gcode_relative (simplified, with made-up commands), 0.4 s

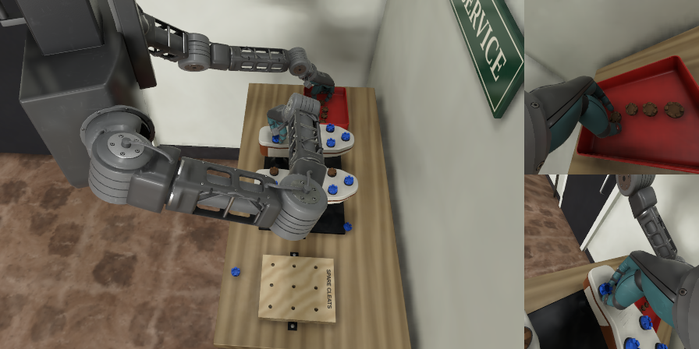R 434 86 166, 7 3 -100, -25 97 2, 8, tips 17 30 124, 17 61 125, 6 45 63, -10 43 56. L 687 341 25, 0 0 -100, -100 -9 0, 18, tips 15 -24 124, 15 -69 126, 7 -45 64, -10 -42 57. Base. Camera 153 -757 1107, 16 60 -79, 96 -27 -1

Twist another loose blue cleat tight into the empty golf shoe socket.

T1 G91 G1 X0.8 Y-4.1 Z-0.4 A-0.1 B-0.2 C-33.0 S0.0
T2 G91 G1 X0.4 Y0.4 Z5.0 A0.0 B0.0 C0.0 S21.9
T2 M100 (thumb) -0.1 1.1 0.0
T2 M100 (middle) 0.0 0.1 5.1
T2 M100 (ring) 0.1 0.5 5.2
